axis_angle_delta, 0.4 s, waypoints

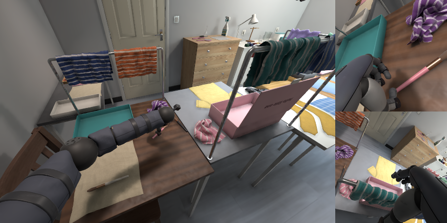R 433 -390 1390, 0 0 -100, 100 0 0, 96, tips 15 -12 123, 21 106 124, 4 106 125, -13 107 122, -28 104 102. L 621 -15 824, -1 0 -100, -77 -63 1, 11, tips 18 -29 106, 18 -65 108, 6 -44 74, -10 -40 66, -21 -39 60. Base. Head -9 40. Camera 135 -13 1371, 76 -12 -64, -16 -99 0

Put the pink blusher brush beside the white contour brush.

right position: 0.0 0.0 0.0
left position: 4.0 -3.8 -1.0; rotation: 0.01 -0.14 0.99 4.7; gripper: 1.1; thumb: 0.0 0.0 0.0; index: 0.0 0.0 0.0; middle: 0.0 0.0 0.0; ring: 0.0 0.0 0.0; little: 0.0 0.0 0.0
base: 0.0 0.0 0.0
